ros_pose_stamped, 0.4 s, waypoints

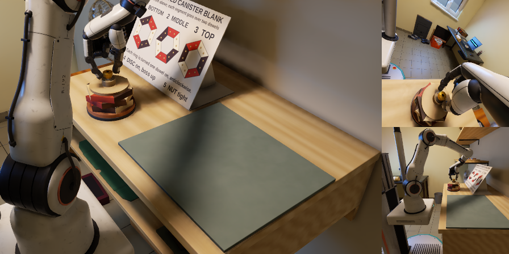R 383 378 129, -1 -1 -100, -80 59 0, 9, tips 4 44 177, 40 85 178, 9 63 99, -14 59 89, -30 57 80. Base. Camera -53 -600 661, 50 65 -57, 80 -60 2
pose: {position: {x: 0.3827, y: 0.3779, z: 0.1291}, orientation: {x: 0.451, y: -0.893, z: 0.004, w: 0.009}}
gripper: {position: 0.0088}
thumb: {thumb_x: 0.0042, thumb_y: 0.0440, thumb_z: 0.1767}
index: {index_x: 0.0399, index_y: 0.0849, index_z: 0.1778}
middle: {middle_x: 0.0094, middle_y: 0.0632, middle_z: 0.0988}
ring: {ring_x: -0.0138, ring_y: 0.0594, ring_z: 0.0885}
little: {little_x: -0.0304, little_y: 0.0574, little_z: 0.0797}
base: {forward: 0.0000, left: 0.0000, turn_left: 0.000}

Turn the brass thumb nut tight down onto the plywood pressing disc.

pose: {position: {x: 0.3827, y: 0.3780, z: 0.1292}, orientation: {x: 0.451, y: -0.893, z: 0.004, w: 0.009}}
gripper: {position: 0.0000}
thumb: {thumb_x: 0.0139, thumb_y: 0.0563, thumb_z: 0.1760}
index: {index_x: 0.0356, index_y: 0.0707, index_z: 0.1745}
middle: {middle_x: 0.0094, middle_y: 0.0631, middle_z: 0.0979}
ring: {ring_x: -0.0139, ring_y: 0.0593, ring_z: 0.0878}
little: {little_x: -0.0300, little_y: 0.0575, little_z: 0.0798}
base: {forward: 0.0000, left: 0.0001, turn_left: 0.000}
